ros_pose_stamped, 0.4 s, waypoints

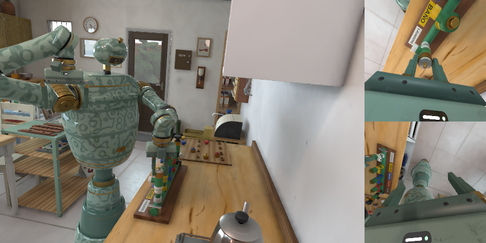R 251 -331 442, 0 0 -100, -50 -87 0, 110. L 488 -99 186, 0 0 -100, 70 71 0, 35. Base. Camera 999 -735 619, -53 80 -26, 82 57 8
right_pose: {position: {x: 0.2507, y: -0.3314, z: 0.4422}, orientation: {x: 0.967, y: -0.256, z: 0.000, w: 0.000}}
right_gripper: {position: 0.1100}
left_pose: {position: {x: 0.4877, y: -0.0988, z: 0.1856}, orientation: {x: 0.379, y: 0.925, z: -0.001, w: 0.000}}
left_gripper: {position: 0.0353}
base: {forward: 0.0000, left: 0.0000, turn_left: 0.000}

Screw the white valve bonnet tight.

right_pose: {position: {x: 0.2517, y: -0.3314, z: 0.4420}, orientation: {x: 0.967, y: -0.256, z: 0.000, w: 0.000}}
left_pose: {position: {x: 0.4890, y: -0.0988, z: 0.1842}, orientation: {x: 0.448, y: 0.894, z: -0.001, w: 0.000}}
left_gripper: {position: 0.0307}
base: {forward: -0.0001, left: 0.0001, turn_left: 0.000}
